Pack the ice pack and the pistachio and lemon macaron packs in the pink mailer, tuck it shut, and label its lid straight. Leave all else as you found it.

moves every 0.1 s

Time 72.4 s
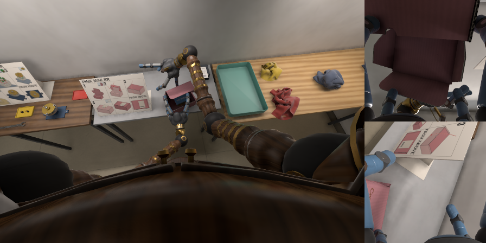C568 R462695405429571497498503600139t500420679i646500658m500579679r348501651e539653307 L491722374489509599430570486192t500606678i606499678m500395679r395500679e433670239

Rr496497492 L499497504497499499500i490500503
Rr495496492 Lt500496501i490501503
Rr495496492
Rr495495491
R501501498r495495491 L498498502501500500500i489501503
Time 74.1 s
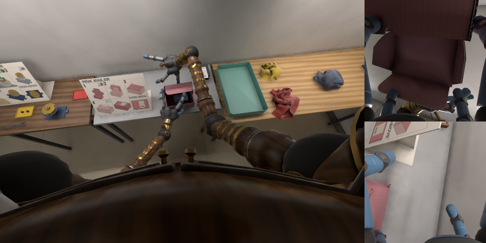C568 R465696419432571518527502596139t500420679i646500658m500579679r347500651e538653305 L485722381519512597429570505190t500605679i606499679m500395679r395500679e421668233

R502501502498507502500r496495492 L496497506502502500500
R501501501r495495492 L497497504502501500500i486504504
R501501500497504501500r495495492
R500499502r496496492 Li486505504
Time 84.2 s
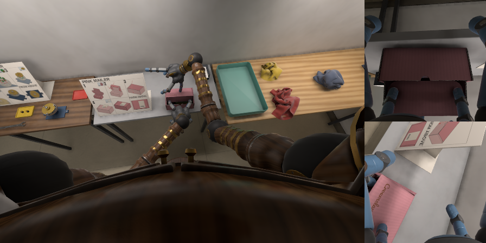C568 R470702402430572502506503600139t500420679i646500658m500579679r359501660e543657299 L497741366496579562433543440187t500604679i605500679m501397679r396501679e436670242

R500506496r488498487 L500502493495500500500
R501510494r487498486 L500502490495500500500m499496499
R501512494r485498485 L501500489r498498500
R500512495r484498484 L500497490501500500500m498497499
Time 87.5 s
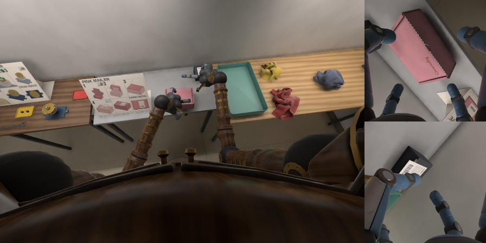C568 R539709424482568571496428569031t500475678i643500660m500525678r358500661e557668270 L492716370524586545521540411148t500584679i578500679m500417679r418500679e435670243

R527515510511502492500t500499500i503500497m500501500r497500497 L493494516492489488500t500497500i495500500m500504500r505500500
R517509505507502495500t500502500i502500498m500497500r497500497 L492494516492489489500t500496500i495500500m500504500r505500500
R506504501t500504499i498500501m500494498r498500499 L492494516492489489500t500496500i495500500m500505500r505500500
Rt500507497i494500505m500490496r503500503 L492494517491489489500t500496500i495500500m500505500r505500500
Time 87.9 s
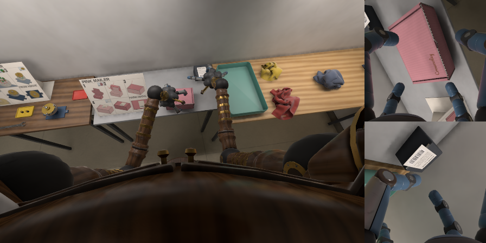C568 R548714427488562578491421561025t500477677i641500662m500522677r360500663e558669268 L489713377533586538543523412138t500579679i572500679m500422679r424500679e439670250

R499499499t500498501i505500496m500502501r494500495 L491494518491489490500t500496500i495500500m500505500r505500500
Rt500495503m500506504 L491494519491489490500t500496500i495500500m500505500r505500500
Rt500495503i509500492 L491495519490489490500t500495500i495500500m500505500r505500500
L491496520489489490500t500495500i495500500m500505500r505500500
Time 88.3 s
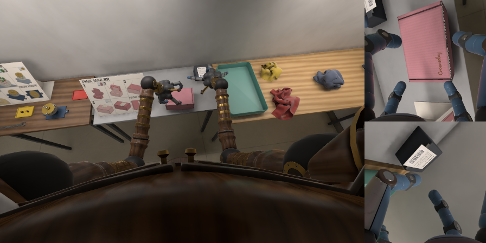C568 R548714427488562578492421561028t500476679i643500660m500523678r356500659e558669268 L485711386541586531559501420127t500574679i567500679m500427679r429500679e444669261

L491496521490489490500t500495500i495500500m500505500r505500500
Ri504500497m500501500 L491495521490489491500t500495500i495500500m500505500r505500500
L490495521489489491500t500495500i495500500m500505500r505500500
Ri502500498 L491496522489489491500t500495500i495500500m500505500r505500500e513488535
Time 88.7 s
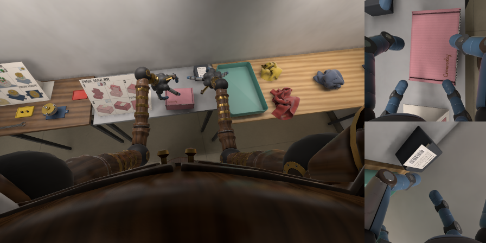C568 R548714427489562578492421561030t500475679i645500658m500524679r356500659e558669268 L482709395549584525571479433115t500568679i561500679m500433679r435500679e449665274

L490496523489489492500t500495500i495500500m500505500r505500500
L492496520490491493500t500495500i495500500m500505500r505500500
L493497515492493495500t500495500i495500500m500505500r505500500
L496498509495495497500t500495500i495500500m500505500r505500500
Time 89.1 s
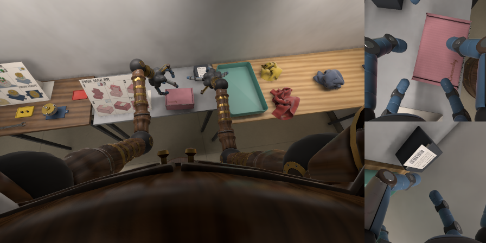C568 R548714427489562578492421561030t500475679i646500657m500525679r356500659e558669267 L478708404555581519576461448104t500562679i555500679m500439679r440500679e453660287

L497498503t500495500i495500500m500505500r505500500
Lt500495500i495500500m500506500r505500500
Lt500495500i495500500m500506500r505500500
Lt500495500i495500500m500506500r505500500
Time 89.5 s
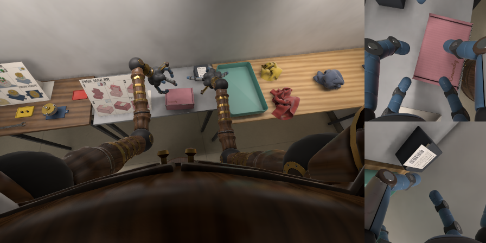C568 R548714427488562578492421561030t500475679i646500657m500525679r356500659e558669267 L478708405555581518576459450091t500555679i550500679m500445679r446500679e453659289

Lt500495500i495500500m500506500r505500500
Lt500496500i495500500m500506500r505500500
Lt500496500i495500500m500506500r505500500
Lt500496500i495500500m500506500r505500500
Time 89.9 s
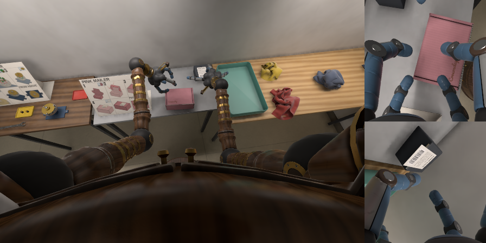C568 R548714427488562578492421561030t500475679i646500657m500525679r356500659e558669267 L478708405555581519576459450078t500550679i544500679m500452679r452500679e453659289

Lt500496500i495500500m500506500r505500500
Lt500496500i495500500m500506500r505500500
Lt500496500i495500500m500506500r505500500
Lt500496500i495500500m500506500r505500500
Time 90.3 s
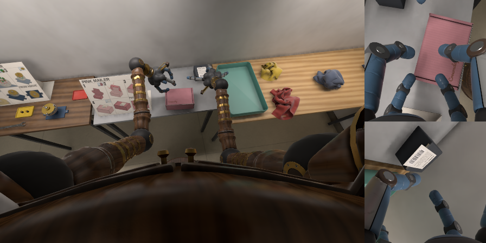C568 R548714427488562578492421561030t500475679i646500657m500525679r356500659e558669267 L478708405555581519576459450066t500545679i538500679m500459679r458500679e453660289

Lt500496500i495500500m500506500r505500500
Lt500496500i495500500m500506500r505500500
Lt500496500i495500500m500506500r505500500
Lt500496500i495500500m500506500r505500500
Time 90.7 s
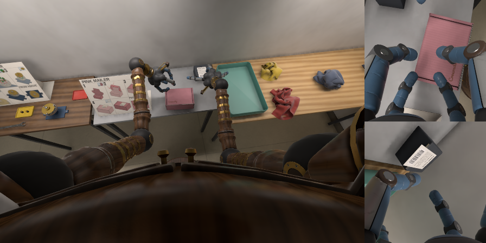C568 R548714427488562578492421561030t500475679i646500657m500525679r356500659e558669267 L478708405555581519576459450054t500540679i532500679m500466679r464500679e453660289

Lt500496501i495500500m500506500r505500500
Lt500496501i495500500m500506500r506500500
Lt500495500i495500500m500506500r506500500
Lt500494500i495500500m500506500r506500500
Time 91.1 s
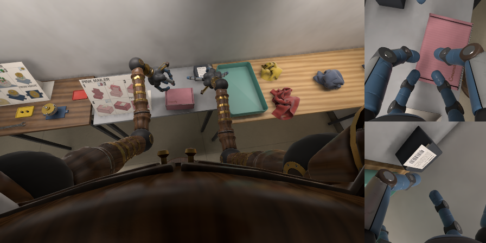C568 R548714427488562578492421561030t500475679i646500657m500525679r356500659e558669267 L478708405555581519576459450042t500534679i527500679m500473679r470500679e453660289

Lt500494500i495500500m500506500r506500500
Lt500494500i495500500m500506500r506500500
Lt500494500i494500500m500507500r506500500
Lt500494499i494500499m500507499r506500499
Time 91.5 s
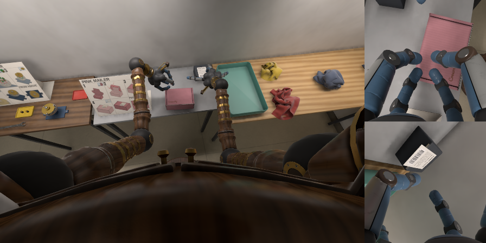C568 R548714427488562578492421561030t500475679i646500657m500525679r356500659e558669267 L478708405555581519576459450028t500527679i521500679m500479680r477500679e453660289

Lt500494499i494500499m500507499r506500499
Lt500495500i494500500m500507499r506500500
Lt500496500m500506500r505500500
Lt500496500i495500500m500505500r505500500
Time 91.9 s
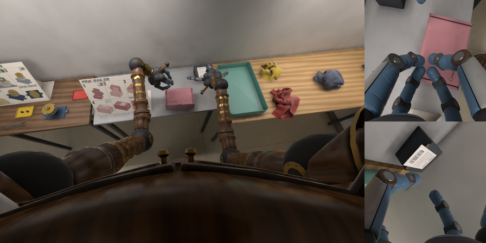C568 R548714427488562578492421561030t500475679i646500657m500525679r356500659e558669267 L478708405555581519576459450013t500520679i514500679m500487679r483500679e453660289

Lt500495500i494500500m500506500r506500500
Lt500495500i494500499m500506499r506500499
Lt500495500i493499499r506500499
R500500499 Lt500495500r507500499
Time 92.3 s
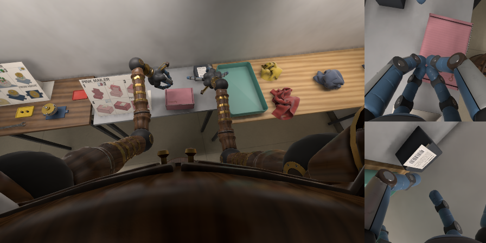C568 R548714427488562578492421561030t500475679i646500657m500525679r356500659e558669267 L478708405555581519576459450005t500515679i511501681m500490681r487501680e453660289

R500506501 Lt500495500r507499499
R499513505 Lt500494499
R498522509 Lt500493499
R498530511 Lt500495497i491500495m501509495r509499495
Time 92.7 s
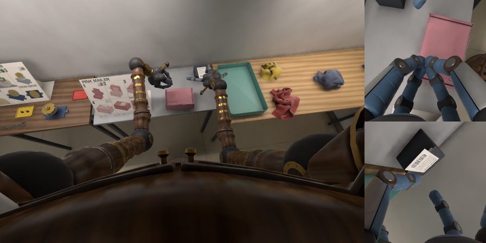C568 R547720430488562578491421561030t500475679i646500657m500525679r356500659e557668271 L478708406555581519576459450003t500512681i511500681m499489681r488500682e453660289

R498534512 Lt500494497i490500495m501510495r511500495
R498532513
R498526512 Li491501495m500510495r510500495
R498519513 Lm499509495
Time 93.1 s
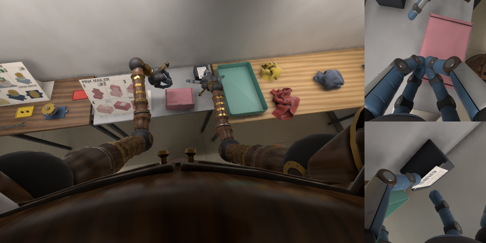C568 R547734436488562578491421561030t500475679i646500657m500525679r356500659e556666279 L478708405555581519577459450003t500511680i511500681m500489681r489500682e453660289

R497512513
R497507513 Lt500495497i491501495r509501495
R498503511500500499500 Lm500509495
R499500508 Lm500508495
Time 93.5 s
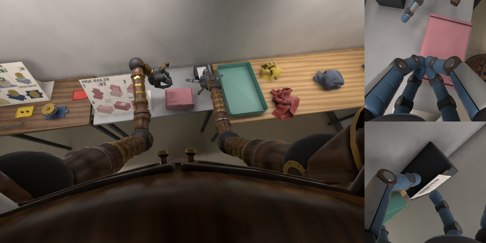C568 R546739442489561578491421561030t500475679i646500657m500525679r356500659e556664287 L478708405555581519577459450003t500512680i511500681m499489681r489501681e453660288

R499498503 Li492501495
Lt500495497i492502495
hold
Lr508501495
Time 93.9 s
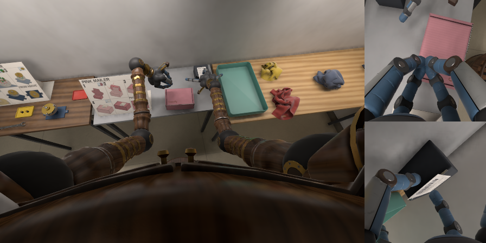C568 R546738443489562578491421561030t500475679i646500657m500525679r356500659e555663288 L478708405555581519576459450003t500512680i511500680m500489680r489501681e453660289

R500499500
Li492502496r508501495
Rt500505500m500495500 Lt500495497m501507496
hold
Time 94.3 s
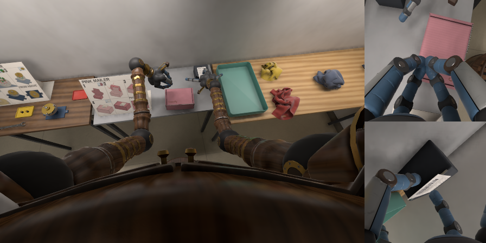C568 R546739443489562578491421561028t500476679i646500657m500524679r356500659e555663288 L478708405555581519576459450003t500512680i511501680m500490680r489501681e453660289

Rt500505500m500495500 Li493502496
Rt500505500m500494500 Lt500495497r508501496
R499499499t500505500m500494500
Rt500505500m500494500 Lm500506496r507501496
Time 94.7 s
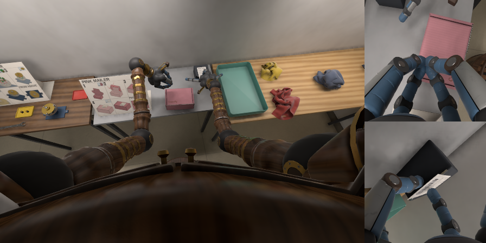C568 R546739443489562578491421561014t500483679i646500657m500517679r356500659e555663288 L478708405555581519576459450003t500512680i511501680m500490680r489501681e453660289

Rt500505500m500494500 Lt500495497
Rt500505500m500494500 Li493502496
Rt500505499m500494499 Lr507500496
Rt500506500m500498499 Lt500496498
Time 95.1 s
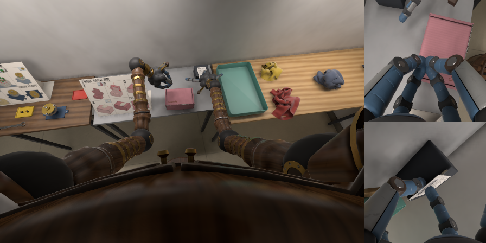C568 R546738443489562578491421561004t500489679i646500657m500512680r356500659e555663288 L478708405555581519576459450003t500512679i511501680m500490679r489501680e453660289

Rt500502499m500495497 Lt500496497
Rt500504497i496500503m500490494r501500500 Li494502496
Rt500505495i493500506m500485491r505500504
Rt500506496i492500506r509500507 Li494501496
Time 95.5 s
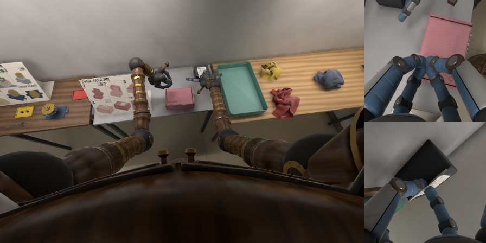C568 R546738444489561578491421561000t500491678i643500660m500511679r360500663e555663289 L478708405555581519576459450004t500513679i511501680m500490679r489501680e453660289

Ri492500506r508500506 Lm500505497r506500496
Ri492500506m500487493r505500504 Lt500502500i501501500m500498500r500500499
Ri492500505r502500501 Lt500498500i499501500m501500500r501500499
Ri492500505 Li498501499
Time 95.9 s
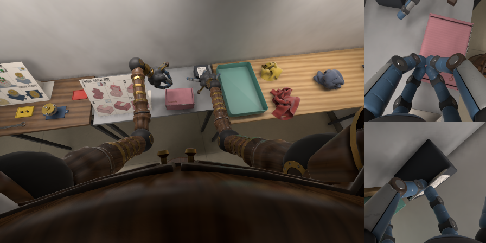C568 R546738444489561578491421561000t500492678i633500667m500510679r370500671e555663289 L478708405555581519576459450007t500514679i512501680m500488679r488501680e453660289

Ri492500505 Lt500497499m500502499r503501499
Ri492500505r504500503 Lt500496499
R500498497i492500505r506500504 Lm500502499
R500492497i491500504r505500503 Lr500501499
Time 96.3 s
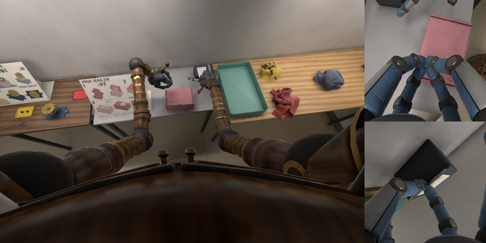C568 R546738444489561578491421561000t500492678i623500673m500510679r373500672e555663288 L478708405555581519576459450005t500513680i512501680m500488680r488501680e453660288

R500485497i493500504r499500499 Li499501498m501501499
R500476497i495500502r499500499 Lt500498497i496502496m501503497r505501496
R500469498m500491495r501500500 Lt500498497
R500468499r503500502 Lm501503497
